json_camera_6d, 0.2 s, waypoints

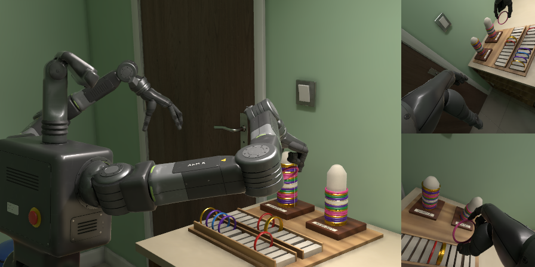R 255 107 1622, 0 92 39, 91 -17 39, 43, tips 15 7 124, 14 84 125, 6 45 63, -10 42 56, -22 42 51. L -132 -22 1910, 4 98 22, -99 6 -9, 96, tips 15 12 123, 21 -106 124, 4 -106 125, -13 -107 122, -28 -104 102. Base. Camera 691, -3 -97 -22
{"right": {"position": [0.255, 0.107, 1.622], "rotation": [-0.421, -0.354, 0.835, 0.907, -0.169, 0.385], "gripper": 0.043, "thumb": [0.015, 0.007, 0.124], "index": [0.014, 0.084, 0.125], "middle": [0.006, 0.045, 0.063], "ring": [-0.010, 0.042, 0.056], "little": [-0.022, 0.042, 0.051]}, "left": {"position": [-0.132, -0.022, 1.910], "rotation": [0.105, 0.214, -0.971, -0.994, 0.059, -0.094], "gripper": 0.096, "thumb": [0.015, 0.012, 0.123], "index": [0.021, -0.106, 0.124], "middle": [0.004, -0.106, 0.125], "ring": [-0.013, -0.107, 0.122], "little": [-0.028, -0.104, 0.102]}, "base": [0.000, 0.000, 0.000]}

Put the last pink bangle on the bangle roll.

{"right": {"position": [0.334, 0.081, 1.637], "rotation": [-0.329, -0.619, 0.713, 0.939, -0.137, 0.315], "gripper": 0.026, "thumb": [0.016, 0.019, 0.124], "index": [0.016, 0.072, 0.125], "middle": [0.006, 0.044, 0.063], "ring": [-0.011, 0.042, 0.056], "little": [-0.021, 0.041, 0.051]}, "left": {"position": [-0.132, -0.023, 1.911], "rotation": [0.105, 0.213, -0.971, -0.994, 0.059, -0.094], "gripper": 0.096, "thumb": [0.015, 0.012, 0.123], "index": [0.021, -0.106, 0.124], "middle": [0.004, -0.106, 0.125], "ring": [-0.013, -0.107, 0.122], "little": [-0.028, -0.104, 0.102]}, "base": [0.000, 0.000, 0.000]}
